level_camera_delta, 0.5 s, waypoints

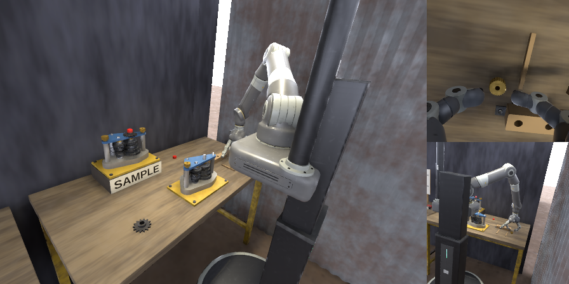R 201 546 1186, 0 100 0, -56 0 -83, 37, tips 0 -31 158, 30 125 157, 0 29 160, -30 122 159. Base. Camera 589, 3 37 93, 100 -9 0

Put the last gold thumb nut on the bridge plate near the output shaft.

R496516500500499500501t500501500i500501499m500500500r500503498
